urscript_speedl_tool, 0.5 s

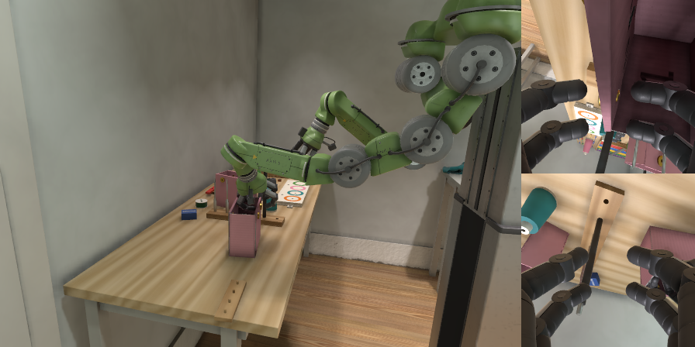R 130 265 1147, -46 88 7, 7 12 -99, 32, tips 18 -24 146, 18 24 146, -18 24 146, -18 -24 146. L 9 372 1040, 27 80 53, -96 24 13, 33, tips 19 24 130, 18 -24 131, -18 -24 130, -18 24 131. Base. Camera 487, 1 25 97, 100 -2 0

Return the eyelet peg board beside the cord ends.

speedl(in_tool([0.000, 0.000, 0.000, 0.00, 0.00, 0.00]), a=5) # right
rq_move(190) # right
set_thumb([0.000, 0.000, 0.000]) # right
set_index([0.000, 0.000, 0.000]) # right
set_middle([0.000, 0.000, 0.000]) # right
set_ring([0.000, 0.000, 0.000]) # right
speedl(in_tool([-0.038, -0.017, -0.056, -0.36, 0.18, 0.24]), a=5) # left
rq_move(189) # left
set_thumb([0.000, 0.000, 0.000]) # left
set_index([0.000, 0.000, 0.000]) # left
set_middle([0.000, 0.000, 0.000]) # left
set_ring([0.000, 0.000, 0.000]) # left
set_base([0.000, 0.000, 0.000])
